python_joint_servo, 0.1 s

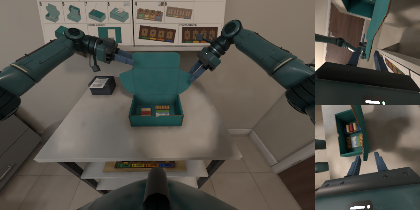R joints 88 31 -70 56 109 -91 -63, 597 -157 177, -1 56 -83, 100 2 0, 40. L joints 86 35 -70 59 142 -74 111, 593 102 255, 0 -94 -35, 100 0 0, 40. Torso joints 300. Base. Head 0 42. Camera 113 0 435, 74 0 -67, 0 -100 0
right.servo_j([1.544, 0.538, -1.218, 0.983, 1.907, -1.584, -1.096])
right.gripper.move(0.040)
left.servo_j([1.499, 0.610, -1.225, 1.037, 2.481, -1.299, 1.935])
left.gripper.move(0.040)
torso.move(0.300)
base.move(0.000, 0.000, 0.000)
head.move(-0.003, 0.731)

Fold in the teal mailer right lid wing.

right.servo_j([1.529, 0.533, -1.219, 0.995, 1.899, -1.566, -1.091])
right.gripper.move(0.002)
left.servo_j([1.492, 0.602, -1.224, 1.052, 2.473, -1.277, 1.938])
left.gripper.move(0.002)
head.move(-0.005, 0.731)
